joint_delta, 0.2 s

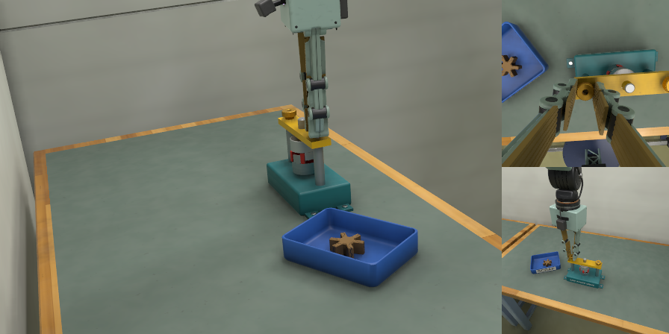R joints 0 35 105 0 40 -167, 780 -1 164, 0 0 -100, -22 -98 0, 26. Torso joints 153. Camera 1197 1045 510, -25 -90 -35, -95 30 -10

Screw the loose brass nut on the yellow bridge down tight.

R500500500500500565492
